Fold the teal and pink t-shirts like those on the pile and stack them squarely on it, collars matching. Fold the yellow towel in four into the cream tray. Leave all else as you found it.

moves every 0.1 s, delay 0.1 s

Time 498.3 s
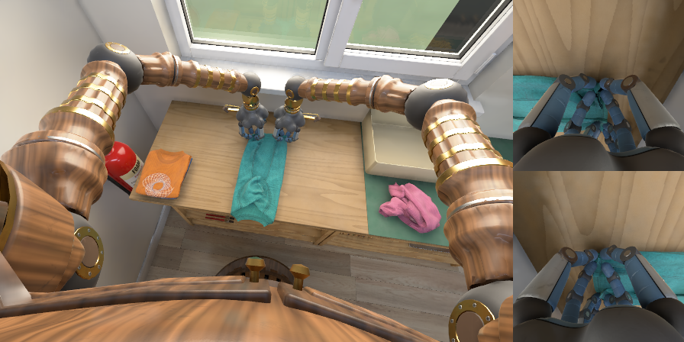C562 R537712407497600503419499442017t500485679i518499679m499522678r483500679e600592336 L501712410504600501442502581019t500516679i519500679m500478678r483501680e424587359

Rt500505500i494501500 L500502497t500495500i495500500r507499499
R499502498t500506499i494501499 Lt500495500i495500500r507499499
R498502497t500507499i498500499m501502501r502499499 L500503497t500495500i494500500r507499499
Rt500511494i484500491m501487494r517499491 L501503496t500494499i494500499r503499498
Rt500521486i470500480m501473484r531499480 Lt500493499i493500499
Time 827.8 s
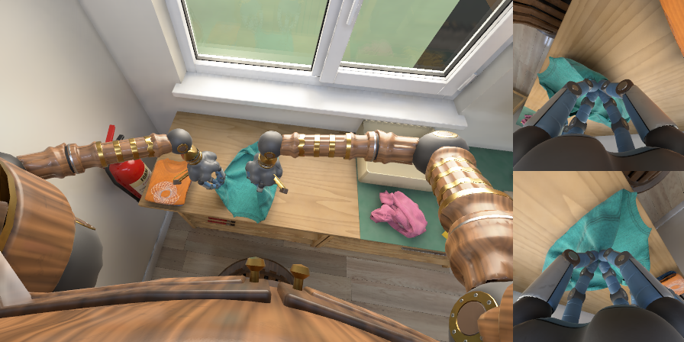C562 R509711347490599502402490516005t500488680i512500681m500512681r490497679e614615320 L464718352530595495406531516002t500511680i511498680m501489681r486499680e361612303

hold
R502499498
hold
R501500499
hold
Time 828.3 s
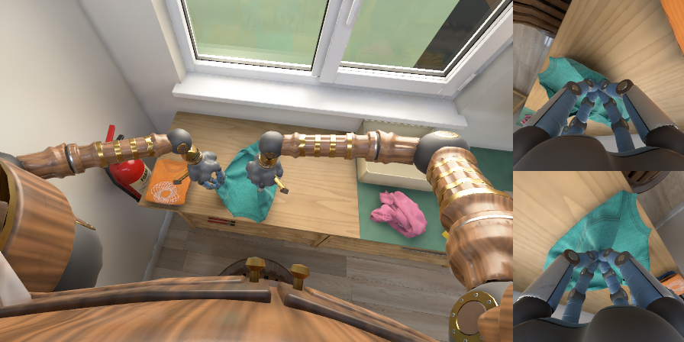C562 R509711347490599502402490516005t500488680i512500681m500512681r490497679e614615320 L464718352530595495406531516002t500511680i511498680m501489681r486499680e361612303

hold
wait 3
R508497498e506496500
R515496497e513494497 L500497499500499501500
R522494496500501501500e520494492 L500494500
R527492495e525493488 L500492500501499502500
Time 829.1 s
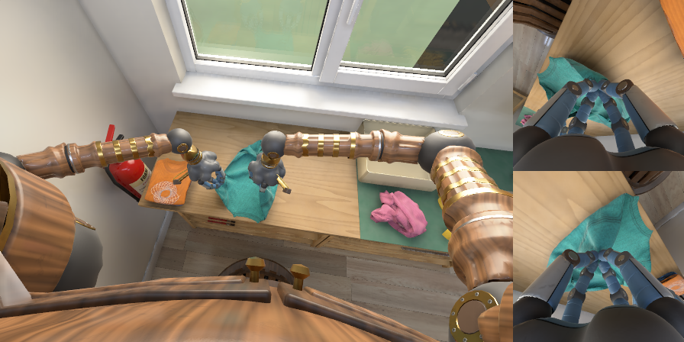C562 R513710346490599502402489516005t500488680i512500681m500512681r490497679e620613318 L464717352530595495406530515002t500511680i511498680m501489681r486499680e361611304

R532491495499501501500e527491486 L499490501501499503500
R534490495499502501500e529489485 L499488503500499503500
R534489496 L499487504500499503500
R533488497500501500500 L498486505500498503500
R534487498500501500500 L497483506500498503500
